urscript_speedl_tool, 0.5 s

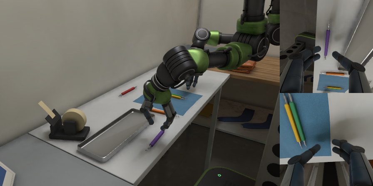R 253 423 1091, -2 100 -3, 55 4 84, 29, tips 0 -24 146, 12 23 146, -12 23 146. L 63 401 684, 7 99 12, -88 0 47, 30, tips 0 24 145, 12 -23 147, -12 -23 147. Base. Camera 470, 0 39 92, 100 -1 0

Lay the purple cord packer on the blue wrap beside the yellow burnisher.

speedl(in_tool([-0.011, 0.011, 0.003, -0.03, -0.01, 0.01]), a=5) # right
rq_move(196) # right
set_thumb([0.000, 0.000, 0.000]) # right
set_index([0.000, 0.000, 0.000]) # right
set_middle([0.000, 0.000, 0.000]) # right
speedl(in_tool([0.000, 0.000, 0.000, 0.00, 0.00, 0.00]), a=5) # left
rq_move(194) # left
set_thumb([0.000, 0.000, 0.000]) # left
set_index([0.000, 0.000, 0.000]) # left
set_middle([0.000, 0.000, 0.000]) # left
set_base([0.000, 0.000, 0.000])
